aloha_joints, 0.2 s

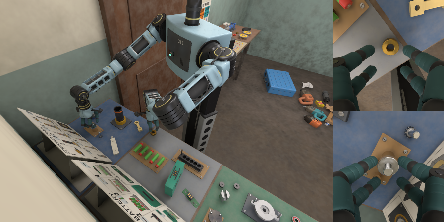R joints 53 6 -47 38 -141 80 147, 584 -148 930, 0 0 -100, 57 82 0, 28, tips 19 -23 130, 19 21 130, -19 21 130, -19 -21 130. L joints 77 20 -121 115 -118 64 1, 282 39 938, 0 0 -100, -25 -97 0, 39, tips 19 28 131, 19 -27 131, -19 -27 131, -19 28 131. Torso joints 887. Base. Camera 537 637 1675, -36 -63 -69, -88 48 2
[1.350, 0.344, -2.118, 2.011, -2.067, 1.124, 0.015, 0.35, 0.019, 0.028, 0.131, 0.019, -0.027, 0.131, -0.019, -0.027, 0.131, -0.019, 0.028, 0.131, 0.921, 0.102, -0.821, 0.666, -2.452, 1.402, 2.560, 0.25, 0.019, -0.023, 0.130, 0.019, 0.021, 0.130, -0.019, 0.021, 0.130, -0.019, -0.021, 0.130, 0.887, 0.000, 0.000, 0.000]

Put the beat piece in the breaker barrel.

[1.350, 0.345, -2.118, 2.011, -2.067, 1.124, 0.015, 0.36, 0.019, 0.028, 0.131, 0.019, -0.028, 0.131, -0.019, -0.028, 0.131, -0.019, 0.028, 0.131, 0.930, 0.066, -0.827, 0.565, -2.455, 1.335, 2.535, 0.25, 0.019, -0.021, 0.131, 0.019, 0.021, 0.131, -0.019, 0.021, 0.131, -0.019, -0.021, 0.131, 0.887, 0.000, 0.000, 0.000]
